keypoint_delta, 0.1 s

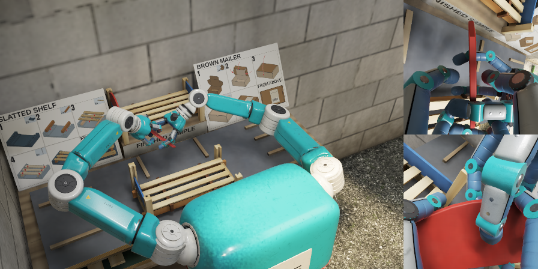R -180 1074 1197, -71 53 -47, -46 16 87, 78, tips 0 -44 123, 51 0 124, 0 48 124, -36 0 123. L -197 1041 1204, 34 75 57, -11 -57 81, 38, tips 0 26 123, 26 0 123, 0 -26 123, -26 0 123. Base. Camera 1293, -1 66 75, 100 2 0

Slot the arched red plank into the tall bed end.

R500500500493502513507497487t500504500i486499500m505491500r504499500 L500500500501505493499495507t500495500i495500500m500505500r506500500
